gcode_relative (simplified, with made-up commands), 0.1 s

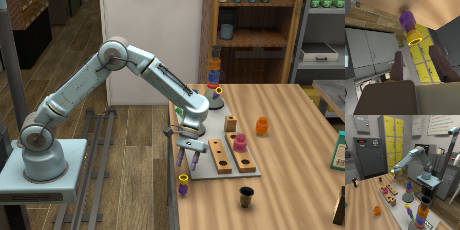R 559 -156 106, -30 -57 -76, 76 -63 18, 45. Base. Camera 467 -1154 869, 5 86 -50, 100 -5 2

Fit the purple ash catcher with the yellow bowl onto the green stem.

G91 G1 X1.3 Y-1.0 Z0.2 A1.2 B-2.1 C-3.5 S45.4
